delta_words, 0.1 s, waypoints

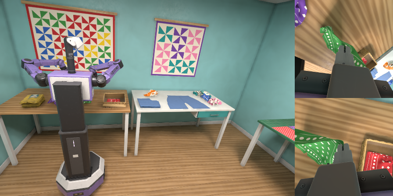R -647 556 1768, -23 76 61, 85 -15 50, 2. L -941 557 1747, 24 93 29, 57 -37 73, 2. Base. Camera 881, 4 39 92, 100 -9 0

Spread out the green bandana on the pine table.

R left 8 up 28 away 36 tipaway 4 ccw 3 close 2 L left 13 up 30 away 22 ccw 1 open 3 B500500500
